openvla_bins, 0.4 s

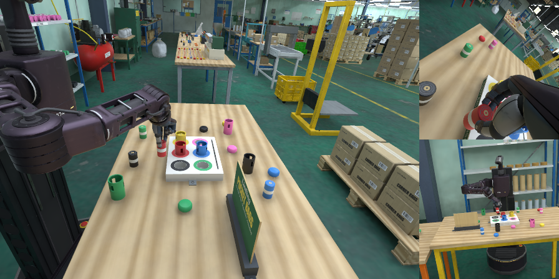R -158 6 753, -6 87 48, 7 -48 88, 23, tips 13 20 104, 20 56 105, 5 55 106, -8 34 53, -18 33 49. Base. Camera 1343, 7 -87 -48

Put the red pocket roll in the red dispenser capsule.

169 96 152 128 128 128 26 128 130 128 128 127 128 128 127 128 127 128 127 128 128 126 128 128 128
